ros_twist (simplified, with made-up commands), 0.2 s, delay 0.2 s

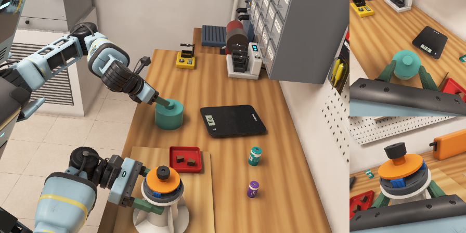R 595 75 101, 96 4 -26, 4 -100 -1, 79. L 486 458 119, 50 57 -65, 74 -67 -1, 60. Base. Camera 703 -403 729, -15 78 -61, 97 23 5

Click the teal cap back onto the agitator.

right_twist: {linear: {x: 0.000, y: 0.000, z: 0.000}, angular: {x: 0.00, y: 0.00, z: 0.00}}
right_gripper: {position: 0.070}
left_twist: {linear: {x: 0.014, y: 0.014, z: -0.018}, angular: {x: 0.00, y: 0.00, z: 0.00}}
left_gripper: {position: 0.060}
cmd_vel: {linear: {x: 0.000, y: 0.000}, angular: {z: 0.00}}
